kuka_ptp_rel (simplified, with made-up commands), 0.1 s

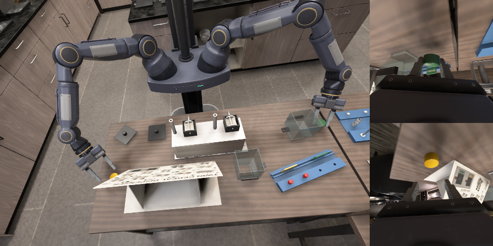R joints 46 53 16 71 27 39 -103, 605 -411 85, 55 45 -71, -64 77 0, 66. L joints 51 49 -14 73 57 49 -128, 458 590 52, 59 -23 -77, 44 90 7, 41. Torso joints 572. Base. Camera 896 22 832, -56 -7 -83, 6 99 -13

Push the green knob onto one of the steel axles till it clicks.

L: PTP_REL {A1 -1.99, A2 -3.66, A3 -1.52, A4 4.94, A5 -3.46, A6 -1.95, A7 -4.01}
L: GRIP(31.1)
